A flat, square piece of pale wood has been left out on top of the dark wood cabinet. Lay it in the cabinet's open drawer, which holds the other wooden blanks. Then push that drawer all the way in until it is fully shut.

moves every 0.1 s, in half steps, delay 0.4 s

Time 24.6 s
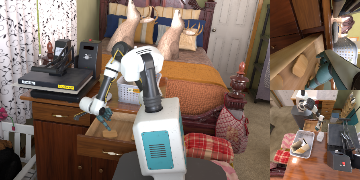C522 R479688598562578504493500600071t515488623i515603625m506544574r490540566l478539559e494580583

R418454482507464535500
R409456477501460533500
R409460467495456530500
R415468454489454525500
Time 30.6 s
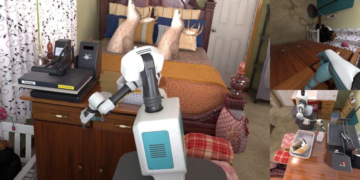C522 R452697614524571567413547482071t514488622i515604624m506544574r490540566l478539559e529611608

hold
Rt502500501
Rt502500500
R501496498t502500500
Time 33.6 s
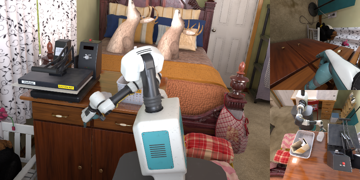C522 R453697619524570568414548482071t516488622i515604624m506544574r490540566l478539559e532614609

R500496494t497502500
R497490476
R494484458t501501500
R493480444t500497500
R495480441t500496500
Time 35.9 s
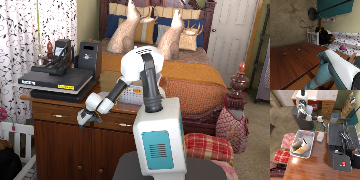C522 R450692602524570568414548481071t515488623i515604624m506544574r490540566l478539559e518598603

hold
hold
hold
hold
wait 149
done
